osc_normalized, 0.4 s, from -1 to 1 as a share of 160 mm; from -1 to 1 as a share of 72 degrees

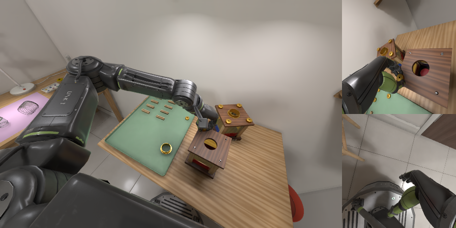R -63 -312 445, 37 52 -77, -37 -67 -64, 96, tips 15 -12 123, 21 106 124, 4 106 125, -13 107 122, -28 104 102. L 411 -17 1016, -1 1 -100, -56 83 1, 16, tips 17 -32 124, 23 -63 124, 6 -64 125, -9 -40 59, -21 -40 53. Base. Head 19 48. Camera 95 25 1424, 63 22 -74, 32 -95 0

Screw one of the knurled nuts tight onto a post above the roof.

[0.000, 0.000, 0.000, 0.000, 0.000, 0.000, -1.00, 0.000, 0.000, 0.000, 0.000, 0.000, 0.000, 0.000, 0.000, 0.000, 0.000, 0.000, 0.000, 0.000, 0.000, 0.000, 0.004, 0.009, 0.002, -0.004, 0.002, -0.452, 0.97, -0.007, 0.040, 0.014, 0.001, -0.020, 0.002, 0.000, -0.009, 0.007, -0.006, -0.007, -0.006, -0.004, -0.010, -0.012, 0.000, 0.000, 0.000, 0.000, 0.000]
